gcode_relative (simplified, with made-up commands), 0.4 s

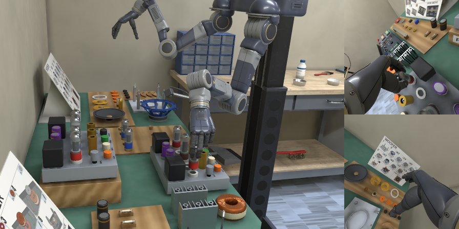R 541 -376 375, 0 0 -100, 100 0 0, 96, tips 15 -12 123, 21 106 124, 4 106 125, -13 107 122, -28 104 102. L 430 529 126, 0 0 -100, -18 -98 0, 22, tips 16 -28 124, 25 -64 125, 7 -66 125, -11 -43 56, -22 -42 51. Base. Camera 774 1481 595, -25 -91 -33, -97 25 6

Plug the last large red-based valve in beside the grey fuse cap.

T2 G91 G1 X-0.3 Y-0.3 Z-15.4 A0.0 B0.0 C0.0 S7.5
